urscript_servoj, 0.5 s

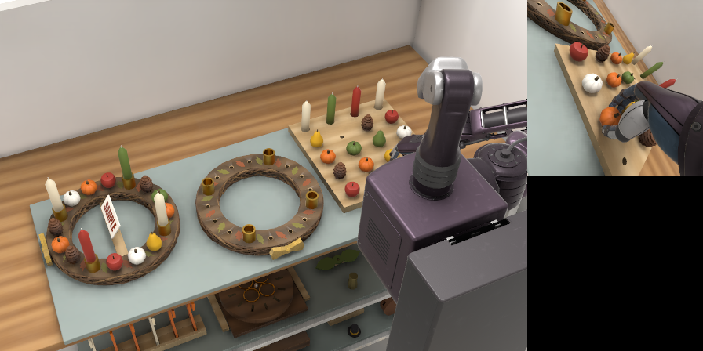R joints 89 78 -121 128 -137 33 -138, 393 -229 918, 0 0 -100, 86 50 0, 29, tips 13 19 104, 20 60 105, 5 60 105, -9 34 53, -18 33 47. Torso joints 720. Base. Camera -514 516 2074, 64 -27 -72, -40 -92 -1
servoj([1.5500, 1.3671, -2.1097, 2.2265, -2.3963, 0.5830, -2.4151])
rq_move(164)
set_thumb([0.013, 0.019, 0.104])
set_index([0.020, 0.060, 0.105])
set_middle([0.005, 0.060, 0.105])
set_ring([-0.009, 0.034, 0.053])
set_little([-0.018, 0.033, 0.047])
set_torso([0.720])
set_base([0.000, 0.000, 0.0000])

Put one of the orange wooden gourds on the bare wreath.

servoj([1.6870, 1.3892, -2.0418, 2.3353, -2.1602, 0.7203, -2.5605])
rq_move(210)
set_thumb([0.015, 0.039, 0.098])
set_index([0.018, 0.049, 0.102])
set_middle([0.005, 0.051, 0.102])
set_ring([-0.009, 0.034, 0.050])
set_little([-0.018, 0.033, 0.044])
set_base([0.000, 0.000, 0.0001])
